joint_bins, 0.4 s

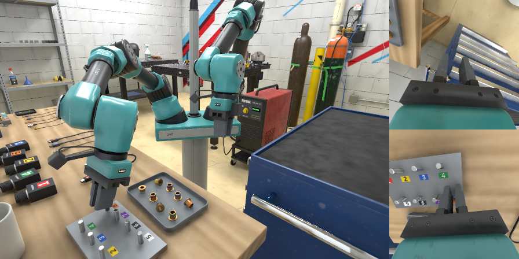R joints 9 57 48 142 -59 53, 836 -356 922, 24 -26 -93, -75 -66 0, 9. L joints -29 44 93 -24 45 92, 651 -28 991, 14 -9 -99, -72 67 -16, 25. Camera 1264 -222 1250, -92 16 -37, 17 99 0

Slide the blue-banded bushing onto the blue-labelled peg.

139 118 144 136 148 86 1 128 128 128 128 128 128 69
